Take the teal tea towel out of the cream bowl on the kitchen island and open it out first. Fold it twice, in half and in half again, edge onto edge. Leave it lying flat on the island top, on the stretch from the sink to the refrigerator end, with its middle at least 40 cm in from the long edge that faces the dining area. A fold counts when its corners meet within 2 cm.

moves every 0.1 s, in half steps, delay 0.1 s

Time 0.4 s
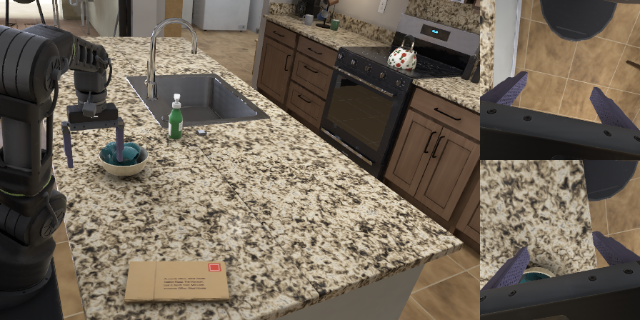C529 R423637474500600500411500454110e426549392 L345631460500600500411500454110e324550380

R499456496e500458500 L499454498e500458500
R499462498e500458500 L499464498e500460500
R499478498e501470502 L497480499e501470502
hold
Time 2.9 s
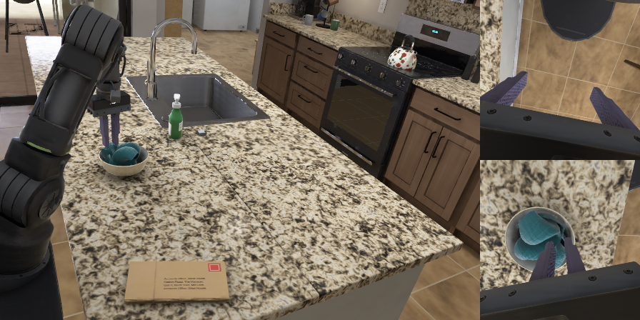C529 R422646514500600500426500432019e439547436 L345622461500600500411500454110e324539380

hold
R499496496
R499496496
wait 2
R499510496
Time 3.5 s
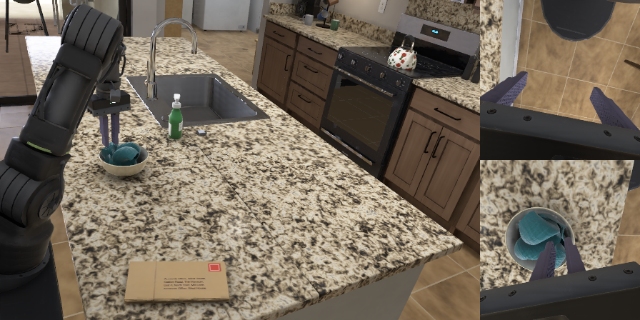C529 R422645513500600500426500432019e438547436 L345622461500600500411500454110e324539380

R497522497
R497536499498500501500
R496542499
R497538499
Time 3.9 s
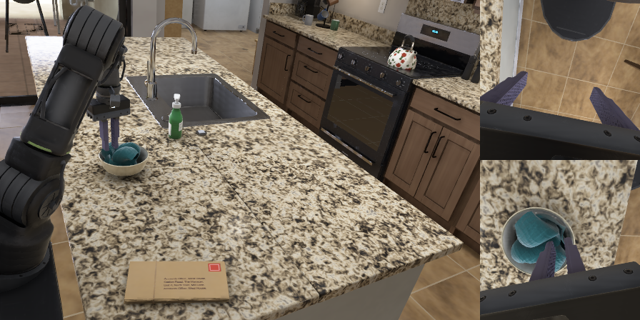C529 R421650513500600500426500432019e439549438 L345622461500600500411500454110e324539380

R499528496
R499524496
R499524496
R499518496
